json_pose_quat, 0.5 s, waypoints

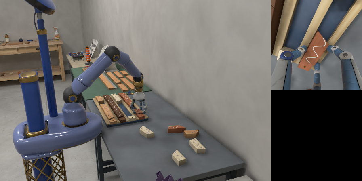R 527 147 53, 2 1 -100, 100 -1 2, 64, tips 0 -39 151, 35 21 151, -34 21 151. Base. Camera -58 -1550 807, 30 90 -32, 95 -32 -3
{"arm": {"position": [0.527, 0.147, 0.053], "rotation": [0.002, 0.711, 0.703, 0.010], "gripper": 0.064, "thumb": [0.000, -0.039, 0.151], "index": [0.035, 0.021, 0.151], "middle": [-0.034, 0.021, 0.151]}, "base": [0.000, 0.000, 0.000]}

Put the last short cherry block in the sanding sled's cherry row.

{"arm": {"position": [0.537, 0.124, 0.084], "rotation": [0.001, 0.758, 0.652, 0.008], "gripper": 0.075, "thumb": [0.000, -0.045, 0.147], "index": [0.040, 0.023, 0.147], "middle": [-0.040, 0.023, 0.147]}}
